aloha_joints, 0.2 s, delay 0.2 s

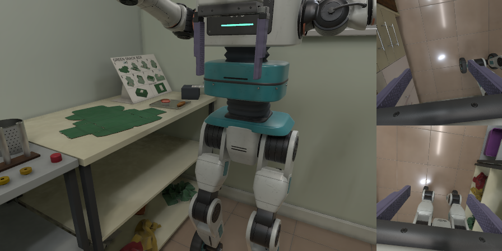R joints 105 2 -82 90 105 -98 90, 366 65 1072, 0 0 -100, 0 -100 0, 128. L joints 12 99 3 112 104 -101 22, 337 454 1053, 0 0 -100, 0 -100 0, 128. Torso joints 374. Base. Camera 901 284 1143, -81 -49 -33, -52 86 -1
[0.214, 1.724, 0.053, 1.950, 1.814, -1.764, 0.390, 1.00, 1.835, 0.033, -1.431, 1.569, 1.840, -1.715, 1.574, 1.00, 0.374, 0.000, 0.000, 0.000]

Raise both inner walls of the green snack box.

[0.203, 1.729, 0.062, 1.952, 1.817, -1.758, 0.393, 1.00, 1.835, 0.036, -1.431, 1.573, 1.838, -1.714, 1.576, 1.00, 0.374, 0.004, 0.000, -0.076]
